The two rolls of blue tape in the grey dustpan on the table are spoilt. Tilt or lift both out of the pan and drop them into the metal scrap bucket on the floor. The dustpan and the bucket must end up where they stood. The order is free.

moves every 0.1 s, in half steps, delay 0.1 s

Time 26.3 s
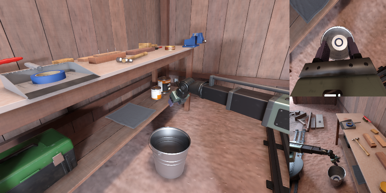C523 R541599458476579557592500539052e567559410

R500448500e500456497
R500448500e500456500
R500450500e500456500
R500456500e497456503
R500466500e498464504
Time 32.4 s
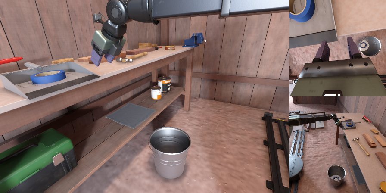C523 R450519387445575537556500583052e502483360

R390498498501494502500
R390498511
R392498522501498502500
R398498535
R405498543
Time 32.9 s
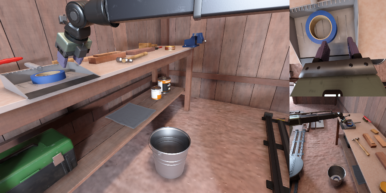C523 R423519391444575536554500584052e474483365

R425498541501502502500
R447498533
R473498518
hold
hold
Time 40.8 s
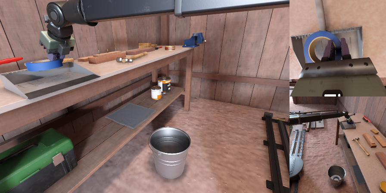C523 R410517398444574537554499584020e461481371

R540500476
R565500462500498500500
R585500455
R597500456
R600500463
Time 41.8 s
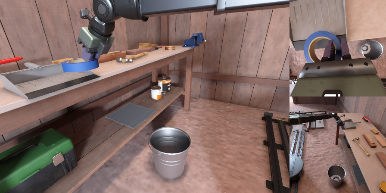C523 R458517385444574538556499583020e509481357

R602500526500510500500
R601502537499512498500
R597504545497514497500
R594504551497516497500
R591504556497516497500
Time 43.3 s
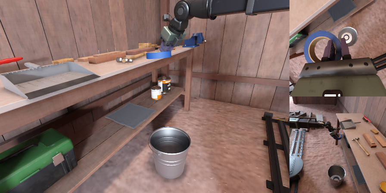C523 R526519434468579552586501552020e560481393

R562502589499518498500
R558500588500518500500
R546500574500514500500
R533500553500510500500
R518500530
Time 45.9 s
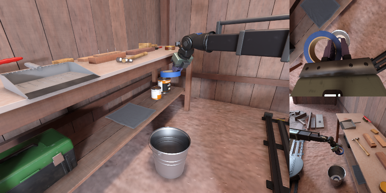C523 R543552458477581555593501537020e568513411

R500552500e497544500
R500552500e497544500
R500552500e497544500
R500554500e498544501
R500552500e499544498
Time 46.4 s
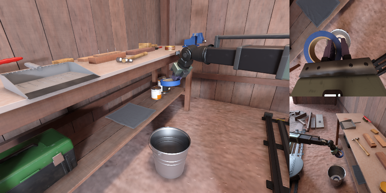C523 R543566458477581554593501538020e568525411

R502552499e499544498
R502552499e499544498
R500552500e497544500
R500554500e497544503
R500554500e498544501
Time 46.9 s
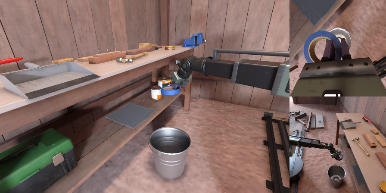C523 R543577458477581554593501537020e568538411

R500554500e498544501
R500554500e497544500
R500552500e497544500
R500552500e499544498
R500554500e497544500
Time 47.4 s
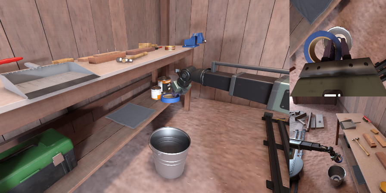C523 R543590458477581554593501537020e568550411

R500552500e499544498
R500550500e499544498
R500550500e499544498
R500552500e497544500
R500552500e497544500
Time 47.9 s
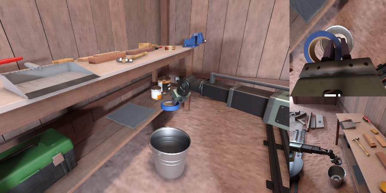C523 R543602458477581555593501537020e568563411

R500552500e497544500
R500552500e497544500
R500550500e499544498
R502546499e500544497
R502538499e500542494
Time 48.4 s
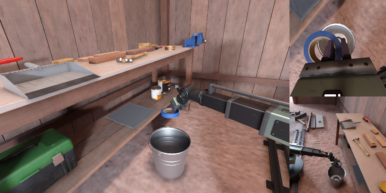C523 R543614458477580555593501538020e568575411

R500530500e499532496
R500520500e499522498
R500512500e497512500
R500506500e497506500
hold
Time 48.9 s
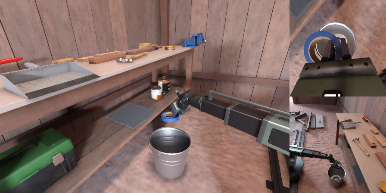C523 R543620458477580556593501537020e568581410

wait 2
R500506500
R500518500e499518498
R500534500e497532500
R500548500e497542503
R500558500e495544504
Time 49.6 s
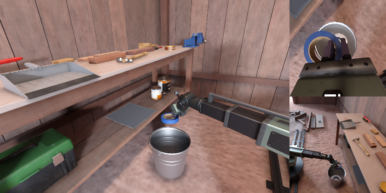C523 R543625458477580556593501537020e568587411

R500558500e495544504
R500552500e498544501
R500550500e499544498
R500552500e499544498
R500546500e500544497
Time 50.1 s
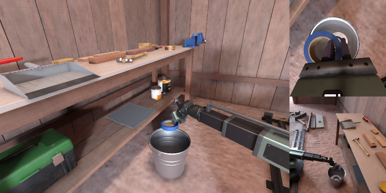C523 R543639458477581555593501537020e568600411

R500532500e500538494
Re500518494
R502502499
hold
R500500500
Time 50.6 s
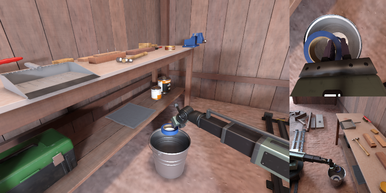C523 R543643458477580556593501538020e568604410

hold
R500502500502500499532
hold
hold
hold
hold
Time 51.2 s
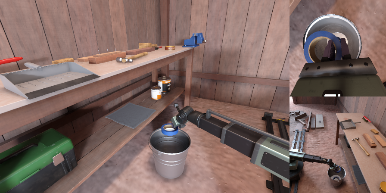C523 R543643458477580556593500538030e568605410

hold
hold
hold
R502500496
R510500484
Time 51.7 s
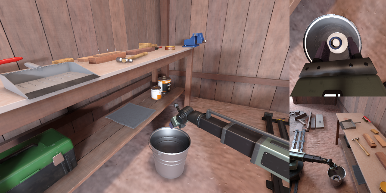C523 R543644458477580556593500538052e568605410

R521500469
R533500450
R543500436
R549500431
R546500434
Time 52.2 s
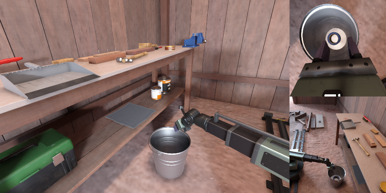C523 R551643446477579556593500538052e578605396

R536500447
R525500465
R512500484
hold
hold
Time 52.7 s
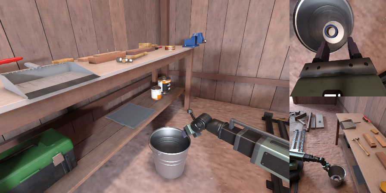C523 R558643435477579556593500538052e584605387

hold
hold
hold
hold
hold
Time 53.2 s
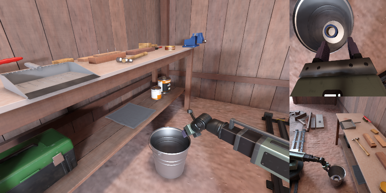C523 R558643435477579556593500538052e584605388

hold
hold
hold
hold
hold
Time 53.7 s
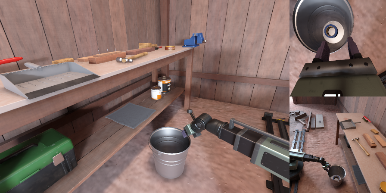C523 R558643435477579556593500538052e584605388

done
